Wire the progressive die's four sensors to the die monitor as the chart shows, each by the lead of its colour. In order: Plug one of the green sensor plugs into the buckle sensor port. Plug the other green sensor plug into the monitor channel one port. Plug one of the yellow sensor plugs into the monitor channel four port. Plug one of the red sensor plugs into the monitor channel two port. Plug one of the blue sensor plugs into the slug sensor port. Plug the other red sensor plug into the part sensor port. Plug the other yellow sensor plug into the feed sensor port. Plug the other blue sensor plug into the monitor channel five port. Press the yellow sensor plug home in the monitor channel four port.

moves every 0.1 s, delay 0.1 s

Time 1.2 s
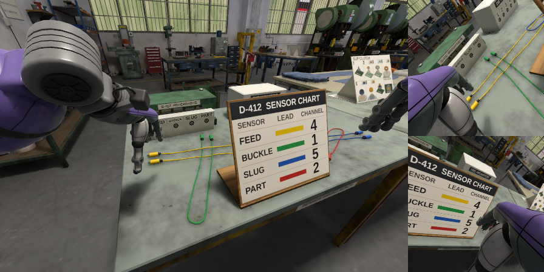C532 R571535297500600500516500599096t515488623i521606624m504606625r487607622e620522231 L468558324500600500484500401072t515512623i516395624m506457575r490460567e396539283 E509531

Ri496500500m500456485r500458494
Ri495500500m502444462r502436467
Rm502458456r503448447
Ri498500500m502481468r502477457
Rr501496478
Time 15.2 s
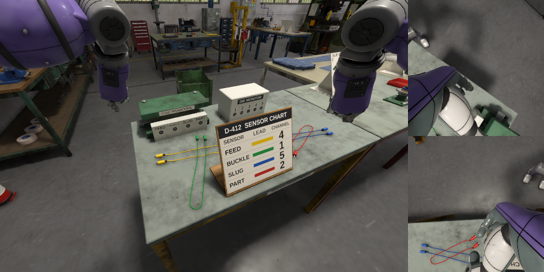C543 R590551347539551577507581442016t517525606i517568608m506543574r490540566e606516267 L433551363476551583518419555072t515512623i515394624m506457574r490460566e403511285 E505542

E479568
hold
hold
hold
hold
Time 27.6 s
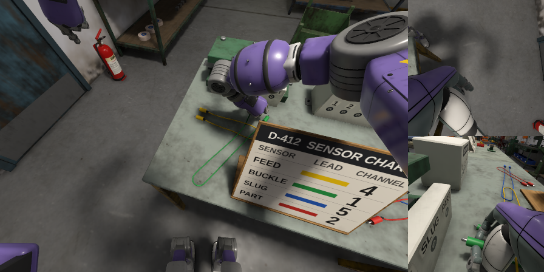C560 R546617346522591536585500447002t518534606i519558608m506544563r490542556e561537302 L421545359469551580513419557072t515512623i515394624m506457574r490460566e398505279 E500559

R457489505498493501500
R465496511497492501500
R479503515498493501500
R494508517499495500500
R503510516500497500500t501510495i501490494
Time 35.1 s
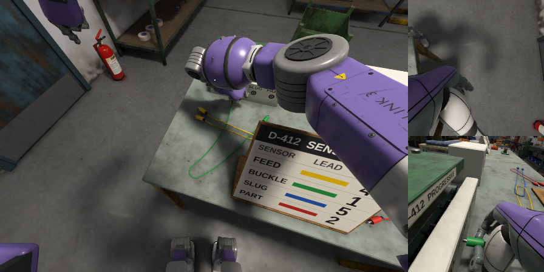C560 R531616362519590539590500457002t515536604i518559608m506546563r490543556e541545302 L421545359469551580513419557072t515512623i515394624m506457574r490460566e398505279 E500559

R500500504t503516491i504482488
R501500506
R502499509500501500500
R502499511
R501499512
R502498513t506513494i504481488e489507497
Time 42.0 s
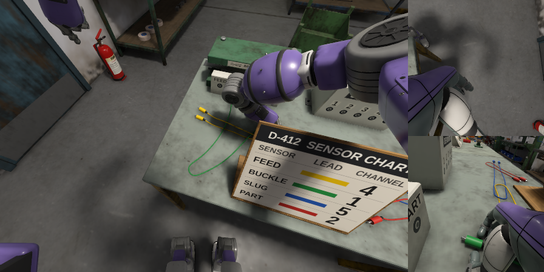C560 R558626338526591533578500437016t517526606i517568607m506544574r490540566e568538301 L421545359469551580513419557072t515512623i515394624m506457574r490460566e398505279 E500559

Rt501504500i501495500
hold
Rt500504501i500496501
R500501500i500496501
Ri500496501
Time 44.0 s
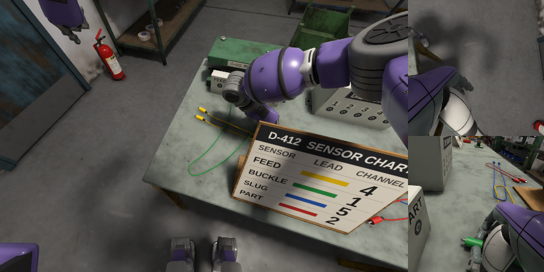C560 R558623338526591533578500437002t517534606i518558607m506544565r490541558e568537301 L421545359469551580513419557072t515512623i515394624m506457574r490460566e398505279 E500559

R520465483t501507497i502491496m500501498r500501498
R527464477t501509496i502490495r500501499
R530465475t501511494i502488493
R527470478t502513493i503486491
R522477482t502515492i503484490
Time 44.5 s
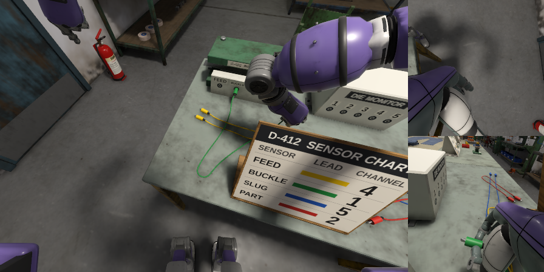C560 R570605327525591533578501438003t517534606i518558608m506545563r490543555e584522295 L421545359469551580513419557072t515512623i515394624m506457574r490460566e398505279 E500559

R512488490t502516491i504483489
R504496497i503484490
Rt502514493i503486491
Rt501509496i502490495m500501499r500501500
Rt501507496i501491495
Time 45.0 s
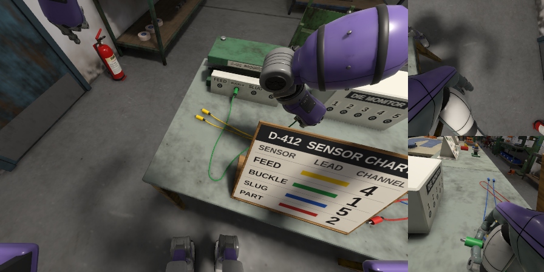C560 R574600323526591533578500437002t518534606i518557608m506545563r490543555e591518290 L421545359469551580513419557072t515512623i515394624m506457574r490460566e398505279 E500559

B501497497
B503492492
B505486486
R502501500 B507480481
B509475476
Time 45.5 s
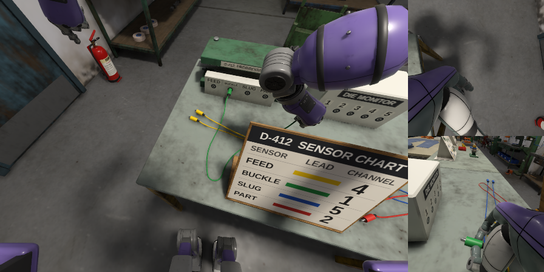C560 R574600323526591533578500437003t518534606i518558608m506546562r490544555e590518290 L421545359469551580513419557072t515512623i515394624m506457574r490460566e397505278 E500559

B511470472
B511468469
B512466467
B512465466
B512464466
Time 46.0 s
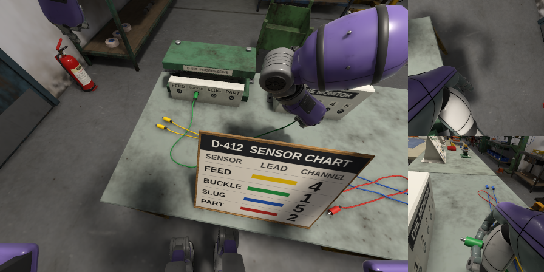C560 R574600323526591533578500437003t518534606i518558608m506546562r490544555e588518290 L421545359469551580513419557072t515512623i515394624m506457574r490460566e396505277 E500559

B512465467
B511467468
B510470471
B509474475
B508479480
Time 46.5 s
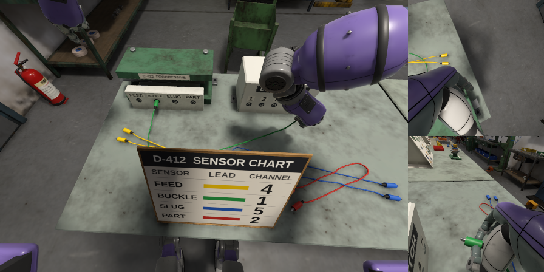C560 R574600323526591533578500437003t518534606i518558608m506546562r490544555e589518290 L421545359469551580513419557072t515512623i515394624m506457574r490460566e396505278 E500559

B506484484
B504489489
hold
hold
hold
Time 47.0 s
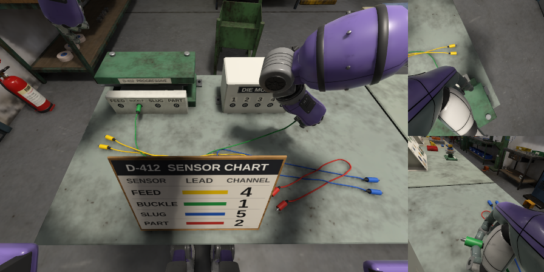C560 R574600323526591533578500437003t518534606i518558608m506546562r490544555e591518290 L421545359469551580513419557072t515512623i515394624m506457574r490460566e398505279 E500559

hold
hold
hold
Rt500507497i502490494m500499501
R499500500
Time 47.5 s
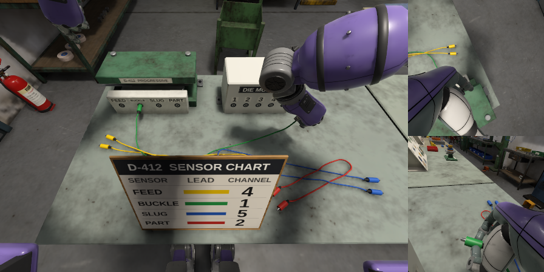C560 R574600323526591533578500437003t518534606i518558608m506546562r490544555e591518290 L421545359469551580513419557072t515512623i515394624m506457574r490460566e398505279 E500559

R491502500500497500500
R480504501500493500500
R467506502500489500500
R457508502500485500500
R451509503500483500500
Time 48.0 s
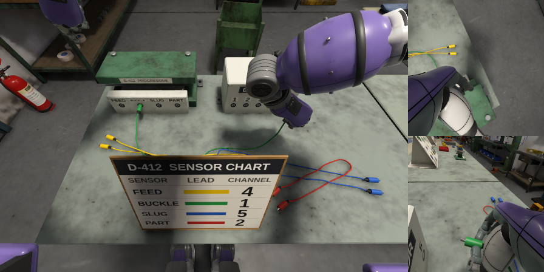C560 R563602324522591535585500448003t518534606i518558608m506545563r490544555e586519293 L421545359469551580513419557072t515512623i515394624m506457574r490460566e398505279 E500559

R450509502499482501500
R449509503499482501500e462505514
R449510503500482500500e461505512
R455512508500483500500e465508509
R463514513499485501500e474514506
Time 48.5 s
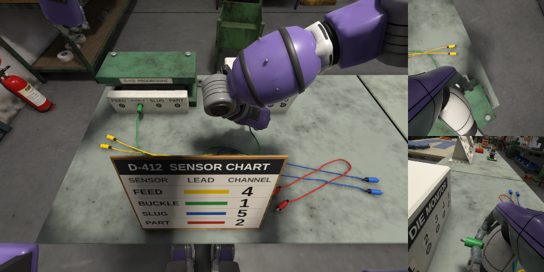C560 R536608326509591540598500479003t518534606i518558608m506545563r490544555e566523302 L421545359469551580513419557072t515512623i515394624m506457574r490460566e398505279 E500559

R478514517500490501500t501509496i502489493e488519503
R492513518500494500500t501511495i503487492e497516501
R499511517500496500500t501513493i503485490
R501508513t502515492i504484489
R501505508501499501500
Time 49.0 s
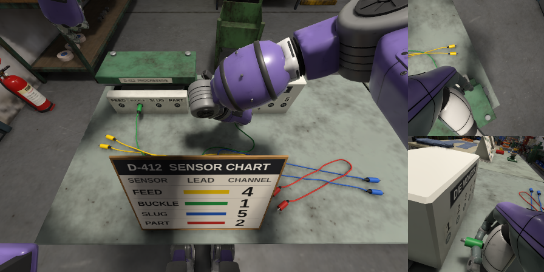C560 R527614335503592540600500493002t517534606i519557608m506545563r490544555e558530303 L421544359469551580513419557072t515512623i515394624m506457574r490460566e398505279 E500559

Rt501511495i502488492m500501499
Rt501507497i502491495
hold
hold
hold
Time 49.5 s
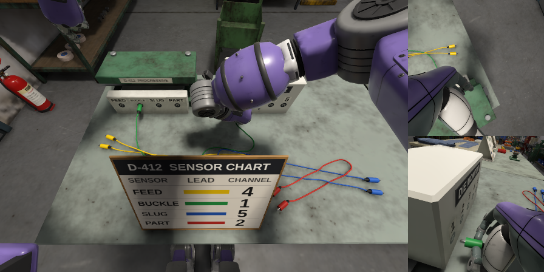C560 R528615336502591540600500494003t517534606i520557608m506546562r490544555e558530303 L421544359469551580513419557072t515512623i515394624m506457574r490460566e398505279 E500559

hold
R499500500
hold
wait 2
R500500501
R499499504501501499500e502506499
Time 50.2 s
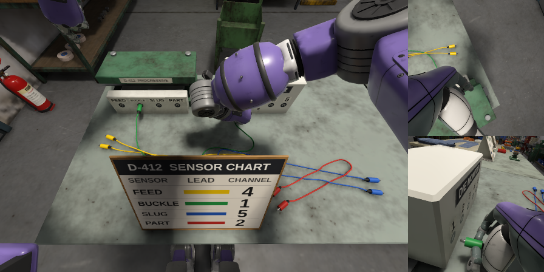C560 R527615336502591541600500494003t517533606i519557608m506546562r490544555e558531303 L421544359469551580513419557072t515512623i515394624m506457574r490460566e398505279 E500559

R499499505502502499500e501509499
R500499505e502508499
R499500504
R500500504
R500500504
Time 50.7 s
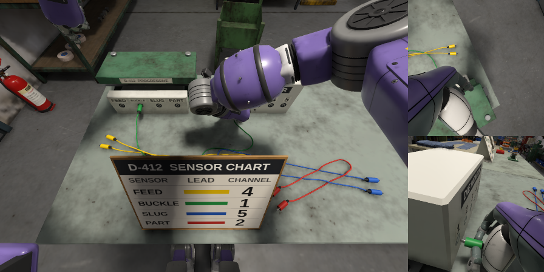C560 R527615339504591542600500492003t517533606i519557608m506546562r490544555e559534303 L421545359469551580513419557072t515512623i515394624m506457574r490460566e398505279 E500559

R500500503t502508496m500499501
R500500503
R500500504
Rt502509496i501490495
Rt503511494i502488493
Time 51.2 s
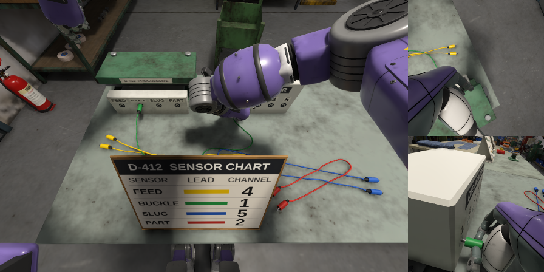C560 R527615340504591542600500492003t517534606i519557607m506545563r490544555e558534303 L421545359469551580513419557072t515512623i515394624m506457574r490460566e398505279 E500559

Rt503513493i503487492
Rt503515492i503485491
R500500502t503518490i504483489
R500500505501501500500t503519489i504482488
R499500508
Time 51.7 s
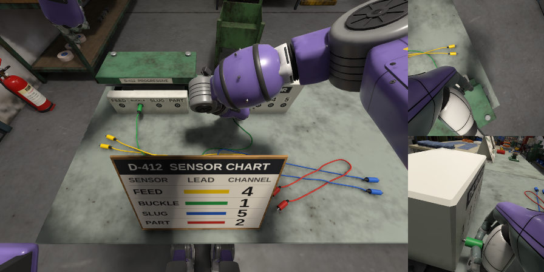C560 R527615341504591542600500492002t518534606i519557607m506545563r490544555e558534303 L421545359469551580513419557072t515512623i515394624m506457574r490460566e398505279 E500559

R499499510500501500500t504518490
R499499511
R499499513
R499500513500501500500
R499499512t504518490i504482489
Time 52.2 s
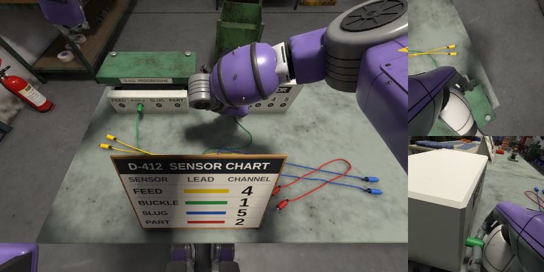C560 R527615343505591542600499490002t516535605i518558607m506545563r490544555e557535304 L421545359469551580513419557072t515512623i515394624m506457574r490460566e398505280 E500559

hold
hold
hold
R499499507
R499499504
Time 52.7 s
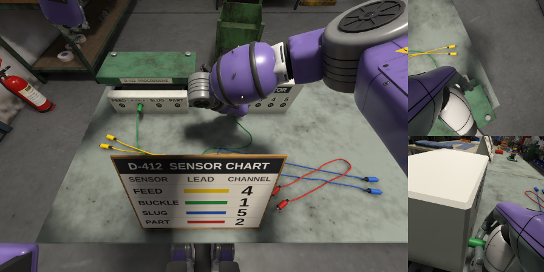C560 R527615344505591542599499489001t514535605i518558607m506545563r490544555e556535304 L421545359469551580513419556072t515512623i515394624m506457574r490460566e398505280 E500559

R499499503
R500500501
R500500499
R500500498500500500500
hold
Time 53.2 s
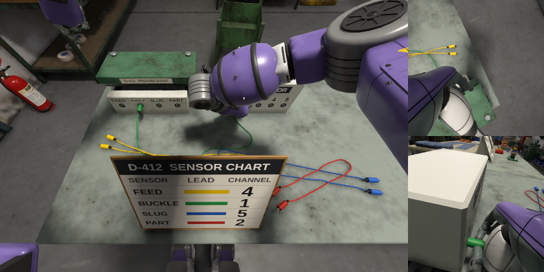C560 R527615343505590542599500490002t515535605i518558608m506545563r490544555e557535303 L421545359469551580513419557072t515512623i515394624m506457574r490460566e398505279 E500559

Rt504516491i504483490
Rt504518489i504482488
hold
Rt503514493i503486492 Lt500497501i500502501
Rt501505498i501495498 Lt500492502i500508502
Rt500499500i500500501 Lt500489501i500511501
Rt500498500i500501500 Lt500489501i500512501
Rt500498500i500501499 Lt500491498i500511494
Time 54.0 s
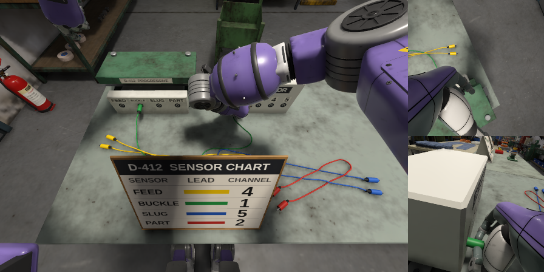C560 R527615343505591542599500490004t515534606i518559609m506545563r490544555e557535303 L421545359469551580513419557057t515503625i516404626m506457574r490460566e398505279 E500559

Rt500498500i500502499 Lt500492494i500505498
Rt500494501i499506499m500500502r500499502 Lt500496498i500504495
Rt501492500i499508499m500499506r500498505 Lt500497497i499500500
Rt501495500i499506500m500498507r500497506 Lt500495502i500508497m500500499r500500499
R500500500t502499500i500502500m500499507r500498507 Lt500499498i500500499m500500501r499500500
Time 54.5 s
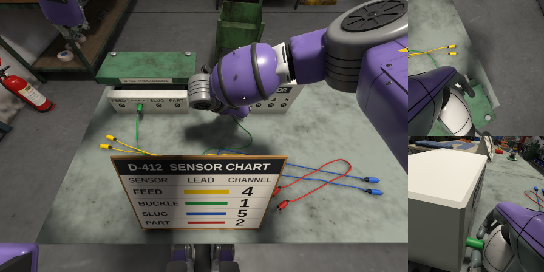C560 R527615343505591542599500490014t516526606i517566607m506544566r490542559e557535303 L421545359469551580513419557044t516493621i515413621m506457574r490460566e398505279 E500559

R500498499m500500506r500499505 L500501499499500500500t497500497i500499498m500500501
R500489495r500500504 L501508493496501501500m500500501r500500501
R500478489500501501500t500499500i500501500r500500502 L502517486492502502500t500501498
R505471481501504503500 L502527479488503502500
R511468475501508506500 L503533474485503503500
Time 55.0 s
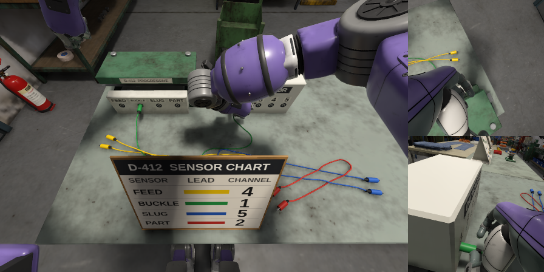C560 R527609339504590542599501489015t517526606i517568608m506543574r490541565e559532303 L422550355470557576516424563042t514492618i515414619m506457575r490460566e398506279 E500559

R518469473502512509500e533479492 L504537471483504504500
R522473474503514510500e533472489 L505538471483504504500
R524474478503515510500e534474486 L505539470482504504500
R525471483503516510500e538478482 L505539469482504504500
R525472489504515510500 L505539470482504504500
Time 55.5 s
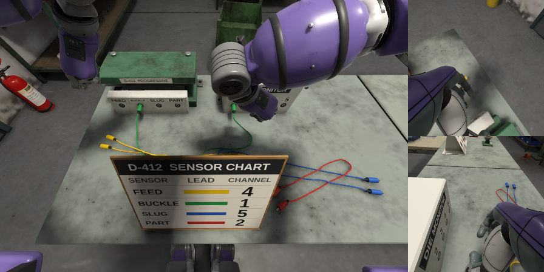C560 R538592326499588547592519466016t517525606i517568608m506543574r490540566e576519298 L424572338470576557526449582043t515493618i515413619m506457575r490460566e398512281 E500559

R526470493505515510500 L505539471482503504500
R527470496505515509500 L504540471482503504500
R528469499506515509500 L504539471483504505500
R527469501507515508500 L503540472484504505500e513517513
R527469504507515508500 L502541475484503505500
